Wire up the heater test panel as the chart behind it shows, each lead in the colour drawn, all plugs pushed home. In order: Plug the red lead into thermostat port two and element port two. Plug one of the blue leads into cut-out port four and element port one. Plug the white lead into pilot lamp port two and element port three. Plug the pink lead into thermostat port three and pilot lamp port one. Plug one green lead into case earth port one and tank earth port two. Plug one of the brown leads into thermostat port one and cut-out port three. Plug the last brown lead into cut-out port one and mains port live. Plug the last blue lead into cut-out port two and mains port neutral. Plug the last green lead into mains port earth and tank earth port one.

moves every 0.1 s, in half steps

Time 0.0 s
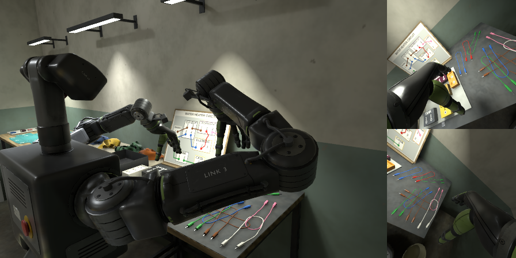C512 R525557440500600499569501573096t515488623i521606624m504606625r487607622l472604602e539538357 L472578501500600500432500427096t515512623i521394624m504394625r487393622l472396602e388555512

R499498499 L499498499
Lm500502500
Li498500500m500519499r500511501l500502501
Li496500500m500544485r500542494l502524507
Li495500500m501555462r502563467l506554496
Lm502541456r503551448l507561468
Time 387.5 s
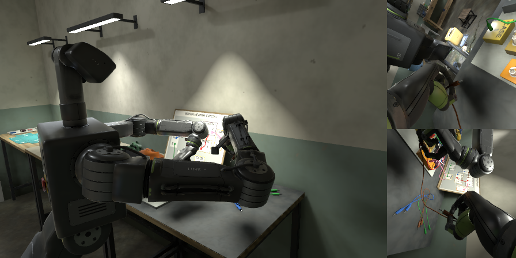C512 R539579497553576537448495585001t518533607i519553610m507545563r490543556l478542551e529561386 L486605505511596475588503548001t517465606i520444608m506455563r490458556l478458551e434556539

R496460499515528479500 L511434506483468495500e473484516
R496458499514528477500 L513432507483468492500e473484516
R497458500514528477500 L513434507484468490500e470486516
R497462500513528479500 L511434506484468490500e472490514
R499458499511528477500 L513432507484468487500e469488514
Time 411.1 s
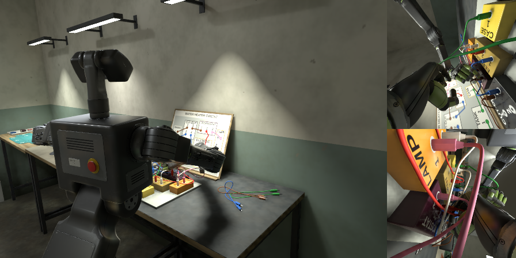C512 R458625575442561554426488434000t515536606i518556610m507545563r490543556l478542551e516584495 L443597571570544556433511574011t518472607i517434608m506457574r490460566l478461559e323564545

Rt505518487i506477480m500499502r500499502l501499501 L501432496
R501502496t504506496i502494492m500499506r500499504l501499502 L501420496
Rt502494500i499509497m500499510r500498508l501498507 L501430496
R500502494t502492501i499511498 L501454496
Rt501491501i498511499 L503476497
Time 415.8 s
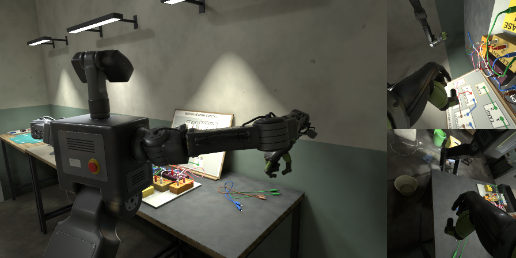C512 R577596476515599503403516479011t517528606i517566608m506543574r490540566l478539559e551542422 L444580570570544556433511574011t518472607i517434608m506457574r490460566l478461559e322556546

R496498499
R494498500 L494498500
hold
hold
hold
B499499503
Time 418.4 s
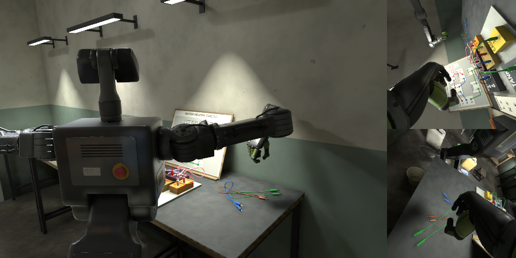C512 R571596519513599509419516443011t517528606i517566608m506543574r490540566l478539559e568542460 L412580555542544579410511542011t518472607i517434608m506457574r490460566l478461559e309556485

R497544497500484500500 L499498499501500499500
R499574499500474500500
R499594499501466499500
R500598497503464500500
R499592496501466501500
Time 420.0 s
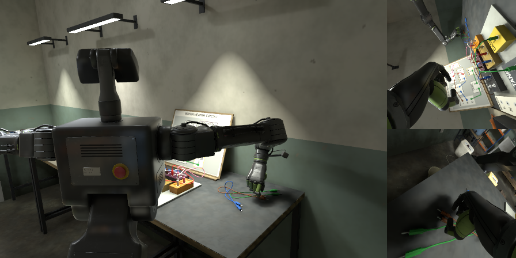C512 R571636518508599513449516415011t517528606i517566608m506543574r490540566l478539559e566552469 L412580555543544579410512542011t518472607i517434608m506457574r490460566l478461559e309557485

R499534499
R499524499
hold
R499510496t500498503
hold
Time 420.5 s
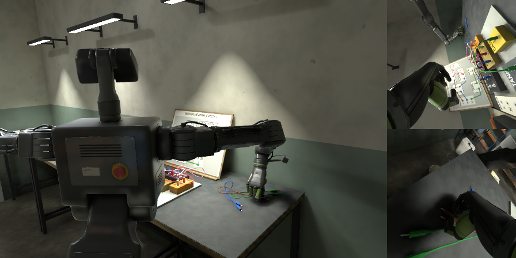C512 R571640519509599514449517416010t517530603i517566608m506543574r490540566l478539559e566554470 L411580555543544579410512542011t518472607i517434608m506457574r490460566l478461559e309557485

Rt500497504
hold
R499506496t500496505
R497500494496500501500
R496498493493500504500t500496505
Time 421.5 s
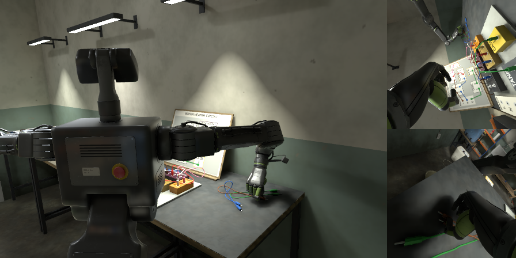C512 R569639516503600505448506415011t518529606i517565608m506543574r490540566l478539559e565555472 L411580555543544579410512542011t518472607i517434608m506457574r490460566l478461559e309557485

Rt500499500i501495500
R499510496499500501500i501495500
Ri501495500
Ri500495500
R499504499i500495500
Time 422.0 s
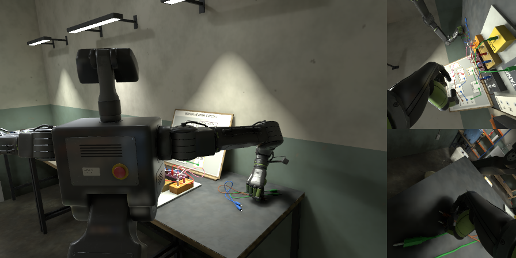C512 R569640516502600505448505415004t518531603i519557608m506543574r490540566l478539559e565555473 L411580555543544579410512542011t518472607i517434608m506457574r490460566l478461559e309557485

Ri501495500
Rt499498503i500499499
Rt500501502i501497498m500500499r500500499l500500499
Rt500503501i501496497m500500497r500500497l501500497
Rt500504501i501495497
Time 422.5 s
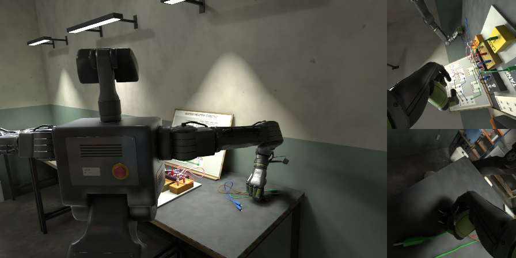C512 R569640516502600505448505415000t518534603i520552607m506543573r490540565l479539558e565555473 L411580555543544579410512542011t518472607i517434608m506457574r490460566l478461559e309557485

Ri500495498m500500497r500500497l501501497
Rt500500503i500497500m500500497r500500497l500500498
R500504497m500500497l500500498
R499508496496500501500t500499502m500500497r500501498l500501498
R499510496494500503500m500501498
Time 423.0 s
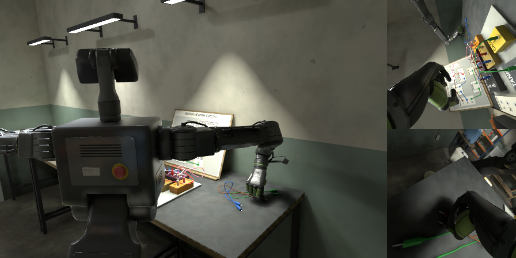C512 R569640516502600504448505415000t518536603i520550607m506543568r490540561l479540555e564555473 L411580555543544579410512542011t518472607i517434608m506457574r490460566l478461559e309557485

R499512493494500503500i500498499
R499512496494500503500
R500512497t500500503i501496498
hold
Rt500500503r499501499
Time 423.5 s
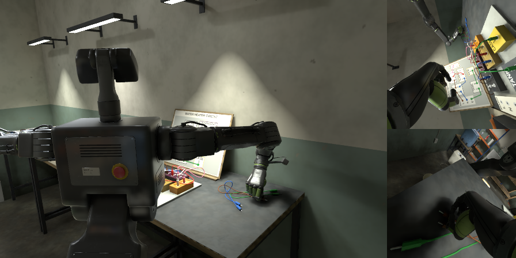C512 R568640515500600501448501414000t518538601i520550607m506544567r490541560l479541554e564556475 L411580555543544579410512542011t518472607i517434608m506457574r490460566l478461559e309557485

Rt500500503i500494497m500500498r499501498l500500499
Rt500501503l500500498
Ri501493496m500500498r500500498
Rt501499504i501497497m500500501r501500500l501500500
Rt500493506i499506499m500499505r500499504l501498503
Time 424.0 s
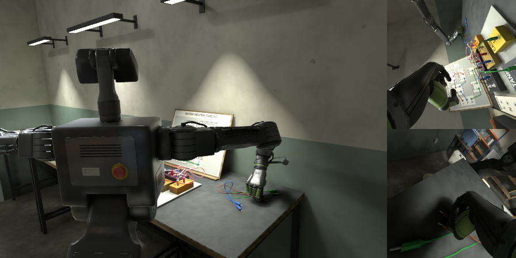C512 R568640515500600501448501415000t518539601i520551608m506544565r490542558l479541552e564556475 L411580555543544579410512542011t518472607i517434608m506457574r490460566l478461559e309557485

Rt500491506i499513500m500500506r500499504l501498506
R500510497t500489507i498514501m500500504l500499504
Rt499487508m500500502r500500502l500500502
Rt500487506m500500504r500500502l500500502
Rt499488506r500500502
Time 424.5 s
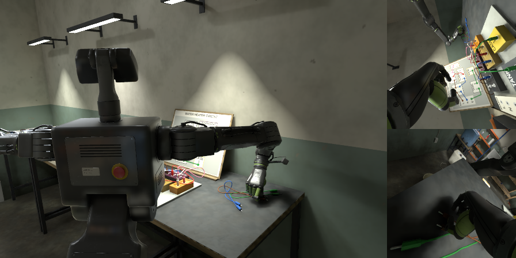C512 R568640515501600501448501415008t517531603i518566608m506544572r490541563l479539558e564556475 L411580555543544579410512542011t518472607i517434607m506457574r490460566l478461559e309557485

Rt500489506r500500502l500500502
Rt500491507m500500501r500500502
hold
hold
Rt500495506
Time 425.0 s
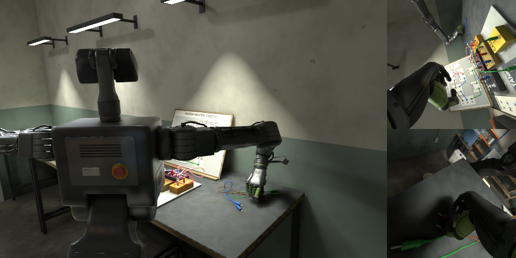C512 R568640515501600502448502415015t517525604i518566608m506544574r490541565l478539559e564556474 L411580555543544579410512542011t518472607i517434608m506457574r490460566l478461559e309557485

R501504499501500499500t500496506
R504488501506500497500t500498506
R507470507508500494500
R506452511513500490500t500504499
R503452508514500491500t500505497
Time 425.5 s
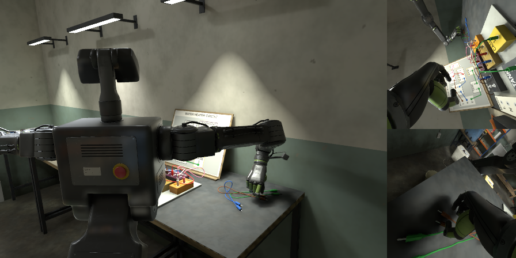C512 R570634517505599509448510415017t517523610i518566608m506544574r490541565l478539560e566553469 L412580555543544579410512542011t518472607i517434608m506457574r490460566l478461559e309557485

R503462506511500494500t500505496e505480480 Le501500501
R503478503
R500490500
hold
hold
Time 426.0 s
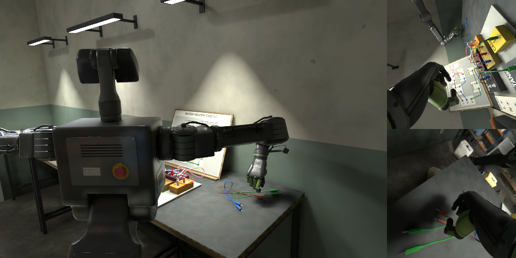C512 R571629518508599514449516416012t517528607i518566608m506544574r490541565l478539560e567550466 L412580555543544579410512542011t518472607i517434608m506457574r490460566l478461559e309557485

hold
R497516497500502500500
R496534496500504500500
R496542496499504499500
R496544496500504497500
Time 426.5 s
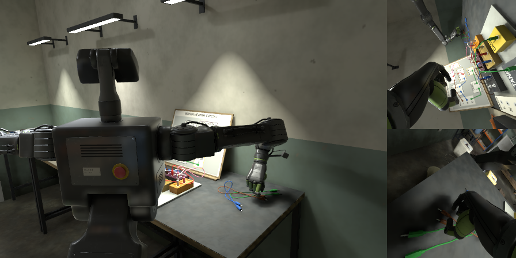C512 R570635518508599513447515417012t517528607i518566608m506544574r490541565l478539560e567552468 L412580555543544579410512542011t518472607i517434608m506457574r490460566l478461559e309557485

R497536497
R499524496
R499514496
Rt500499501
Rt500498502
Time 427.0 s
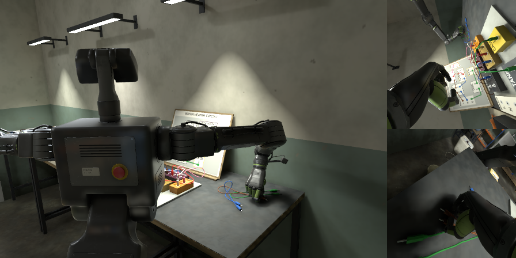C512 R570640517510599514446517417010t518530603i518566608m506544574r490541565l478539560e566554469 L411580555543543579410512542011t518472607i517434607m506457574r490460566l478461559e309557485

Rt500497503
Rt500496504
R501504499497500503500
R499500496496500504500t499495505
R497498494493500504500t499495505
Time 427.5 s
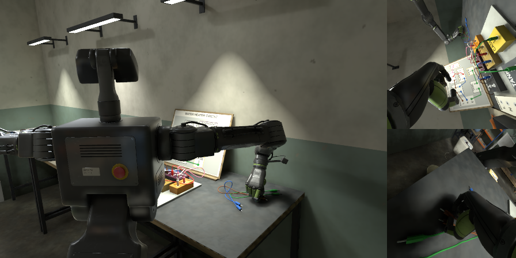C512 R569640517509599513446515417010t518529604i518566608m506544574r490541565l478539560e566554469 L411580555543544579410512542011t518472607i517434608m506457574r490460566l478461559e309557485

R496502493490500507500t499495505
R494504492489500509500
R494508492490498507500t500495504
R494510494492498506500t500504501i500495500
Rt500506500
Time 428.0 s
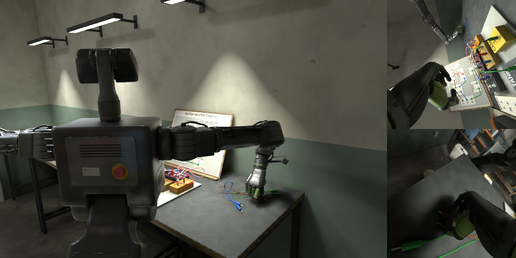C512 R568640515504600506445507416012t518527607i518565608m506544574r490541565l478539560e565555472 L411580555543544579410512542011t518472607i517434608m506457574r490460566l478461559e309557485

Rt500505499i501495500
Ri501495500
Rt500501500i501495500
Ri500495500
Rt500502501i500495500
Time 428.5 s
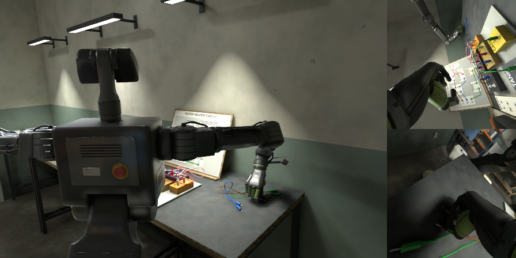C512 R568641515503600505446506416002t518533606i519557608m506544574r490541565l478539560e565555472 L411580555543544579410512542011t518472607i517434607m506457574r490460566l478461559e309557485

R500502497t500500499i500499499
Rt500503498i500498498m500500498r500500499l501500499
Rt501505497i501496497m500500497r500500497l501500497
R500502497497500503500t501505498m500500497
R499504496494500503500t501506498i501493497m500500497r500500497l501500497
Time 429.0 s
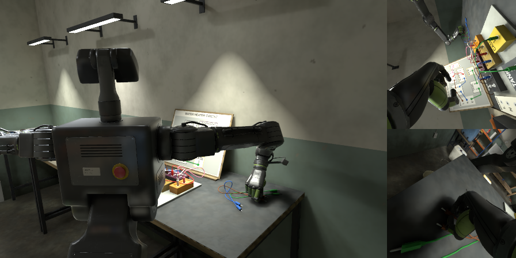C512 R568641515503600504445505416001t518534606i519557608m506544572r490541563l479539557e565556472 L411580555543544579410512542011t518472607i517434608m506457574r490460566l478461559e309557485

R497506494494500503500m500500497r500500497l501500497
R499506493494500503500m500500497
R499508493494500503500m500500497r500500497l500500498
Rm500500497l500500498
Rm500500497r500501497
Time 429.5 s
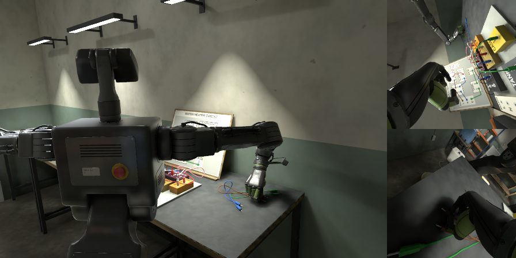C512 R567641514501600501445502416001t518534606i518556608m507544567r490540559l479539554e564556473 L411580555543544579410512542011t518472607i517434608m506457574r490460566l478461559e309557485

hold
Rm500500497l500501499
R500500497t501509495i502491495m500501498r499501499
R500482497t501512493i502488493
R499460501497500503500m500501499r499501499l500501499
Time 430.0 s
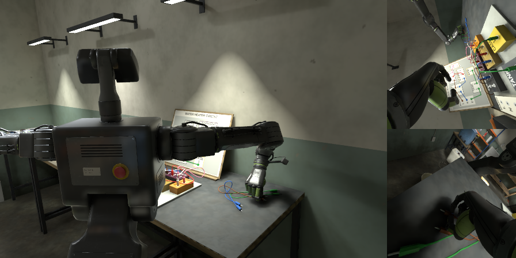C512 R567638514501600500445501416001t517534606i523555608m507545563r490542557l479540552e565556473 L412580555543544579410512542011t518472607i517434608m506457574r490460566l478461559e309557485

R493442504499502504500t501513493i500487493r500501499e504476490
R480434511503504506500i496489494l500501499e506474489
R468432522506508508500t503514493e503478491
R458436532507512510500
R451440539510514513500
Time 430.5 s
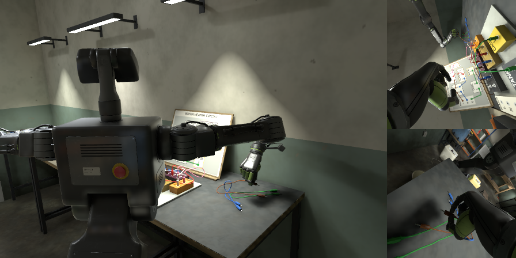C512 R559621520494600505439500421000t517535607i520555609m507545563r490543556l478541551e566550470 L412580555543544579410512542011t518472607i517434608m506457574r490460566l478461559e309556485

R447442540510514513500 L499500499
R447442540510514513500
R445442539511514514500
R448440539511514514500
R454436533513514513500
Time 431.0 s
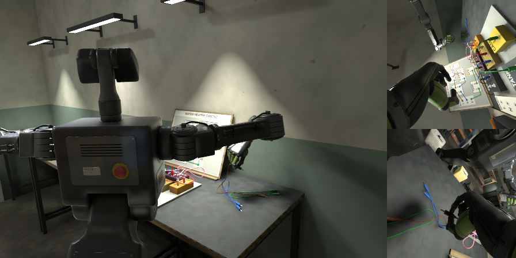C512 R544605532483597517429500430000t517535607i520555609m507545563r490543556l478541551e566547471 L412580555543544579410512542011t518472607i517434608m506457574r490460566l478461559e309557485

R461430529513516513500e501480490
R471422521513516513500
R480416514514516511500t504513492i502488491
R490414507514516511500
R496412501514514511500
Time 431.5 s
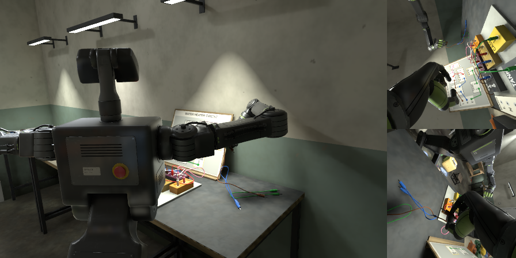C512 R538583537476592532419499441001t519534607i519555608m507545563r490543556l478541551e567543466 L412580555543544579410512542011t518472607i517434608m506457574r490460566l478461559e309557485

R500412500513514510500i503489493
R501412499514514508500
R501412499514514508500e503484480
R500412500514514508500e501482484
R500410500514514508500e500484486
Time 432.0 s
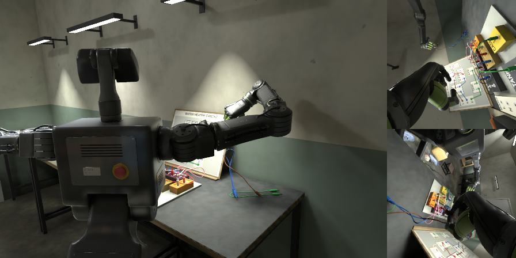C512 R539559538474584547412499453001t519534607i519555608m507545563r490543556l478541551e568540460 L412580555543544579410512542011t518472607i517434608m506457574r490460566l478461559e309557485

R500412497514514508500
R500414497514514506500
R501412499514514506500
R500410500516514507500
R499410499516514507500
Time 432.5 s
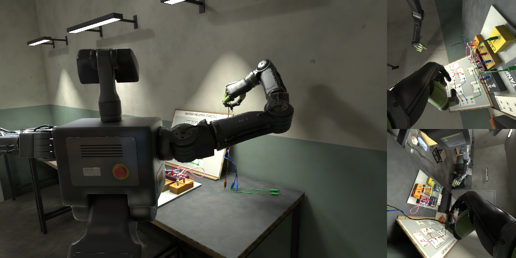C512 R539537539476576560407499464001t519534607i519555608m507545563r490543556l478541551e568536458 L412580555543544579410512542011t518472607i517434608m506457574r490460566l478461559e309557485

R500412497514514506500
R500412497516514504500e494472500
R500412500516514504500e491470497
R499412499516514504500
R500412497517514503500
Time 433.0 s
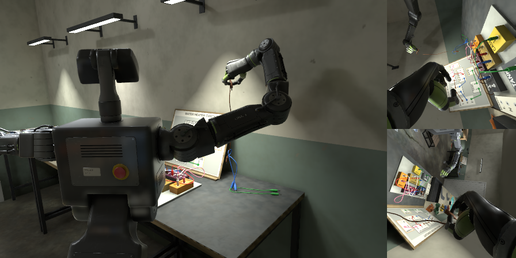C512 R540510540482564574403498478001t519534607i519555608m507545563r490543556l478541551e566529459 L412580555543544579410512542011t518472607i517434608m506457574r490460566l478461559e309557485

R501410499517514503500t500514492
R501412499517514503500
R499414499516514501500
R499424499513512501500e483462500
R499442499510510501500
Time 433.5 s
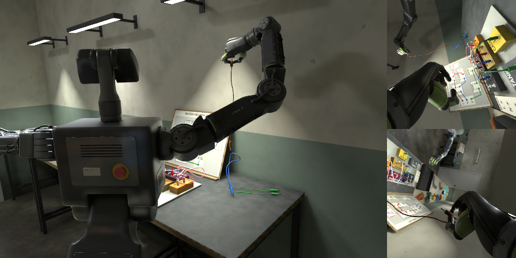C512 R540487540490553584401498489000t518535607i519555608m507545563r490543556l478541551e561519461 L412580555543544579410512542011t518472607i517434608m506457574r490460566l478461559e309557485

R500462497507506501500
hold
R499496499503502500500
R499498499
hold
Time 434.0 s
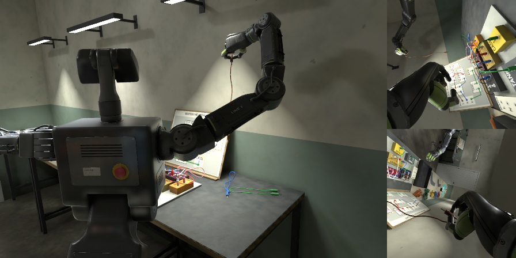C512 R541484540492551586400498492000t518535607i519555609m507545563r490543556l478541551e561517461 L412580555543544579410512542011t518472607i517434608m506457574r490460566l478461559e309557485

hold
hold
hold
hold
hold
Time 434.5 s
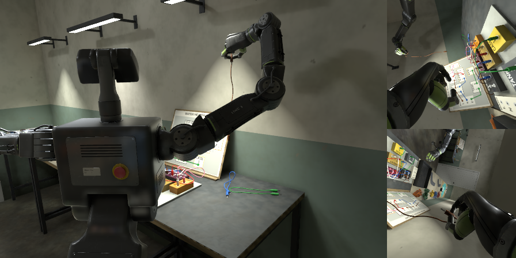C512 R541484540492551586400498492000t518535607i519555609m507545563r490543556l478541551e561517461 L412580555543544579410512542011t518472607i517434608m506457574r490460566l478461559e309557485

hold
hold
hold
hold
hold
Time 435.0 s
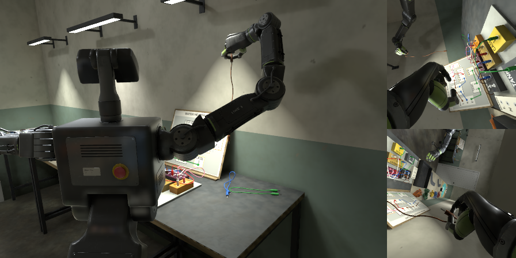C512 R541484540492551586400498492000t518535607i519555609m507545563r490543556l478541551e561517461 L412580555543544579410512542011t518472607i517434608m506457574r490460566l478461559e309557485

hold
hold
hold
hold
hold
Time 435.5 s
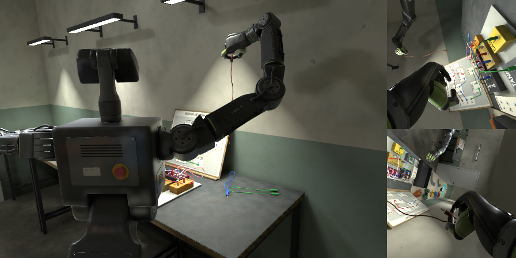C512 R541484540492551586400498492000t518535606i519555609m507545563r490543556l478541551e561517461 L412580555543544579410512542011t518472607i517434608m506457574r490460566l478461559e309557485

hold
hold
hold
hold
hold
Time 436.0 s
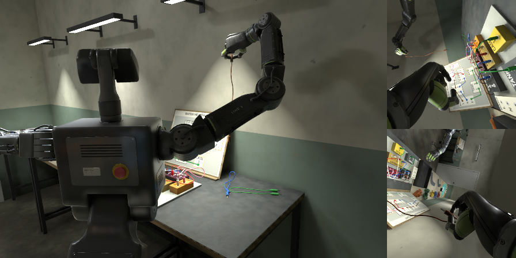C512 R541484540492551586400498492000t518535606i519555609m507545563r490543556l478541551e561517461 L412580555543544579410512542011t518472607i517434608m506457574r490460566l478461559e309557485

hold
hold
hold
hold
hold
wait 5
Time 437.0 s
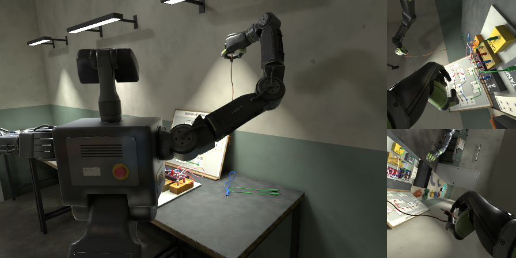C512 R541484540492551586400498492000t518535606i519555609m507545563r490543556l478541551e561517461 L412580555543544579410512542011t518472607i517434608m506457574r490460566l478461559e309557485

hold
hold
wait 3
R497498497496500499500 L503500500494500503500
R496498496493500499500t501513492i502489494 L507500501486500509500
R496496496489498497500 L513502504478500514500
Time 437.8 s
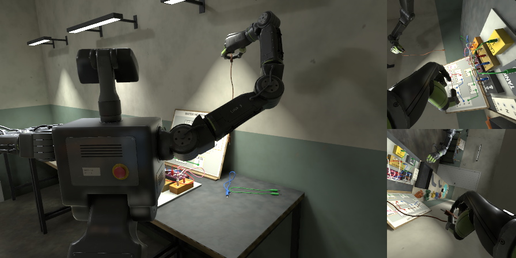C512 R540484540492554584400499492000t518535606i519555609m507545563r490543556l478541551e560516461 L413581555541551576410511541011t518472607i517434608m506457574r490460566l478461559e310556487

R496496496483498497500t501512493i502490495 L517504505473500519500
R490498496482500499500t501511493 L518504507469498520500
R483502495483502497500 L518504507468498519500
R467516493486500497500i498491494 L518504507468498519500
R453532491490500499500 L517504505468498519500
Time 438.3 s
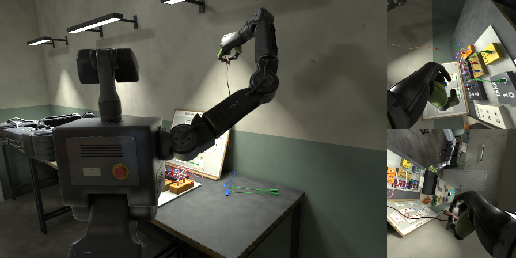C512 R535487539493566574400500491000t516535606i521555609m507545563r490543556l478541551e557512465 L418584557528577557407507537011t518472607i517434608m506457574r490460566l478461559e318551501

R456542491492500500500 L517504505466498517500e540478548
R466544492492500500500 L520504505466498517500e546476548
R470546493492500500500 L520504505468498519500e551476548
R472546495490500499500t504510494 L518506507468498519500
R467542493493498499500 L517504508468496516500
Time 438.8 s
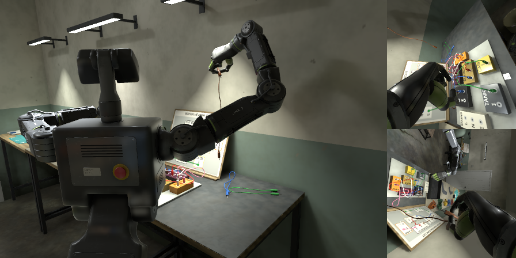C512 R526501537494572569400500492001t517535606i519556609m507545563r490543556l478541551e561519461 L423586558513595528406503534011t518472607i517434608m506457574r490460566l478461559e331545514

R465544493493498499500e511516489 L516506507468496516500
R465542493490500499500 L516504507468496516500
R459538493492500500500 L517504505472496514500
R435526492494500500500 L513504504477498512500
R408510491 L507502501485498507500
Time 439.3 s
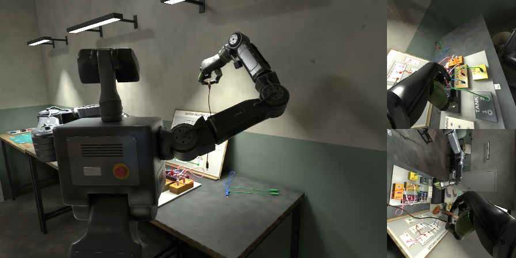C512 R513511535495577564400500492001t518535606i519556609m507545563r490543556l478541551e563523460 L427588559501600502405500531011t518472607i517434608m506457574r490460566l478461559e345543523

R392500490e487476510
R390496490e482468513
R391496488e478466520
R395498490e476464524
R407498492e475464523
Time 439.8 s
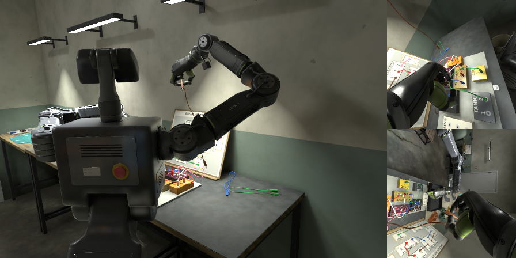C512 R484511533495577564400501492001t518535606i519556609m507545563r490543556l478541551e558514464 L427588559500600500405500530011t518472607i517434608m506457574r490460566l478461559e347544524

R419496494e473468521
R432498492e475472517
R442498491
R448502493
R449510495
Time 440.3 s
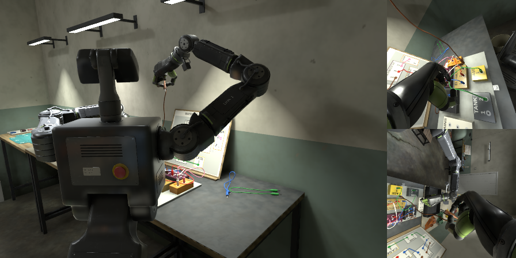C512 R466512531495577564400500492001t518535606i519556609m507545563r490543556l478541551e551507469 L427589559500600500405500530011t518472607i517434608m506457574r490460566l478461559e347544524

R459540496
R470568496e506510503
R486584497e514518497
R496584496e518524498
R500568497
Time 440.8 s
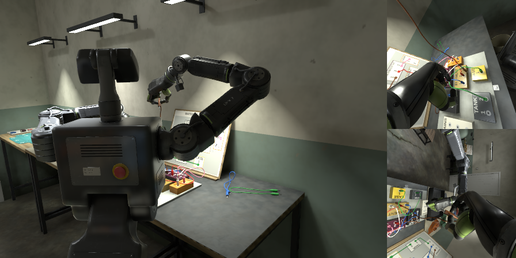C512 R461532531495577564400500491001t518535606i519556609m507545563r490543556l478541551e553509470 L427588559500600500405500530011t518472607i517434608m506457574r490460566l478461559e346544524

R500546497
R500520497 L499498499
hold
hold
hold
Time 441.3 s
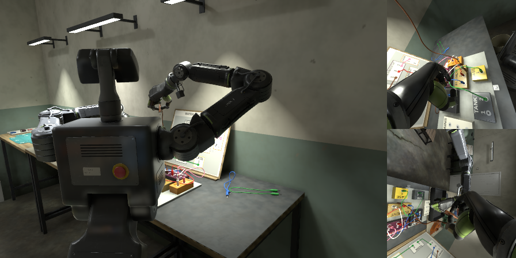C512 R461536531494577564400500491001t518535606i519556609m507545563r490543556l478541551e554511470 L427588559500600500405500530011t518472607i517434608m506457574r490460566l478461559e346544524

hold
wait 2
B497501492
B493503478
B487504461
R497496492 B482506448
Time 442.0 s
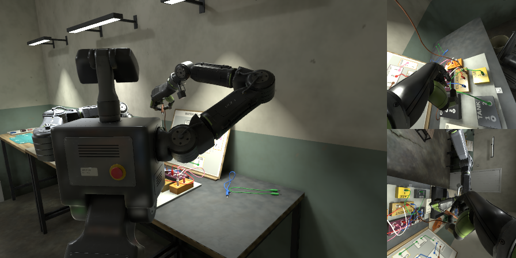C512 R466536527499577564400500498001t518535606i519556609m507545563r490543556l478541551e555511460 L433589557500600500407500536011t518472607i517434608m506457574r490460566l478461559e351543526

B479507439
B478508434
B478508432
B479508437
B482507446
